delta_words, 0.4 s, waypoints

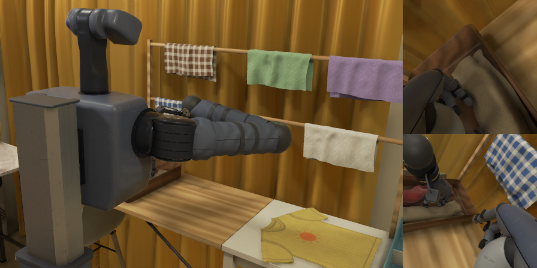R -75 458 1384, -10 99 7, -20 -9 98, 71, tips 15 -12 123, 15 105 124, 6 43 74, -10 41 66, -21 39 59. L -207 658 1562, 0 100 0, -54 -1 -84, 21, tips 15 -21 124, 15 -72 126, 6 -43 74, -10 -40 67, -21 -39 60. Base. Camera 680, 1 28 96, 100 -4 0

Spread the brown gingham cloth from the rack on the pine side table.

R right 0 open 1t501501501i500500500m500500501l500500500 L left 7 up 10 away 5 close 1t501500501i499500499m500500500r500500500l500501499 B500500500
